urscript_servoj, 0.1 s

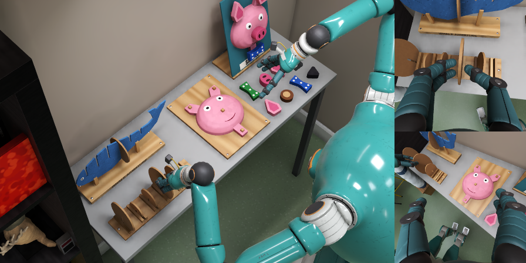R joints 16 126 37 133 -69 46 -39, 430 -154 285, 53 40 -75, 37 -90 -22, 126, tips 0 -75 146, 12 74 147, -12 74 147. L joints 64 65 -19 119 -124 87 -55, 580 247 136, 60 -11 -79, -26 -96 -6, 14, tips 0 16 145, 12 -15 146, -12 -15 147. Torso joints 399. Base. Camera 77 1021 1778, 25 -50 -83, -89 -46 0
servoj([0.2728, 2.2031, 0.6510, 2.3147, -1.2042, 0.8049, -0.6818]) # right
rq_move(0) # right
set_thumb([0.000, -0.075, 0.146]) # right
set_index([0.012, 0.074, 0.147]) # right
set_middle([-0.012, 0.074, 0.147]) # right
servoj([1.1106, 1.1417, -0.3368, 2.0712, -2.1561, 1.5245, -0.9600]) # left
rq_move(226) # left
set_thumb([0.000, 0.016, 0.145]) # left
set_index([0.012, -0.015, 0.146]) # left
set_middle([-0.012, -0.015, 0.147]) # left
set_torso([0.399])
set_base([0.000, 0.000, 0.0000])

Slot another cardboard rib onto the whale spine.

servoj([1.1118, 1.1424, -0.3359, 2.0655, -2.1501, 1.5192, -0.9721]) # left
rq_move(243) # left
set_thumb([0.000, 0.011, 0.145]) # left
set_index([0.012, -0.011, 0.146]) # left
set_middle([-0.012, -0.010, 0.147]) # left
